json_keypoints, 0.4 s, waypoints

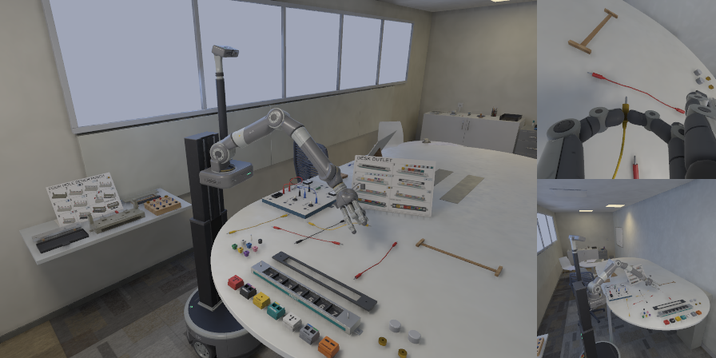R 908 -66 105, 72 -22 -66, -1 -95 32, 4, tips 0 -16 159, 30 105 173, 0 11 161, -30 94 177. Base. Camera 1250 -1362 798, -51 79 -35, 84 54 -2
{"arm": {"points": [822.1, -38.9, 183.7, 908.2, -54.5, 100.8, 908.0, -77.1, 108.3], "thumb": [0.0, -16.0, 158.9], "index": [30.3, 104.5, 172.6], "middle": [0.0, 11.1, 160.9], "ring": [-30.3, 93.5, 176.9]}, "base": [0.0, 0.0, 0.000]}

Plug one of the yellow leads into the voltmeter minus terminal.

{"arm": {"points": [770.4, -8.6, 249.2, 851.7, -24.6, 161.9, 857.2, -40.8, 172.3], "thumb": [0.0, 0.1, 147.9], "index": [30.3, 107.6, 170.7], "middle": [0.0, -13.9, 142.9], "ring": [-30.3, 93.7, 177.2]}}
